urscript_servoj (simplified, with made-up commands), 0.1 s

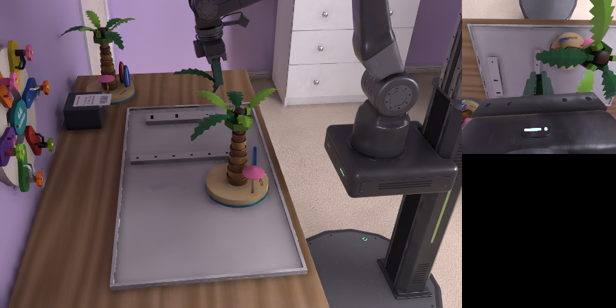R joints 0 28 82 -1 79 -5, 505 -68 267, -16 -2 -99, -10 99 0, 11. Torso joints 436. Base. Camera 625 1091 838, -11 -81 -57, -99 12 2
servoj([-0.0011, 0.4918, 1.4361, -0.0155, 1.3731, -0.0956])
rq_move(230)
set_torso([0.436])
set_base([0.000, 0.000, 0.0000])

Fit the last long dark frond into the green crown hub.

servoj([-0.0494, 0.4323, 1.4572, -0.0494, 1.3785, -0.3796])
rq_move(255)
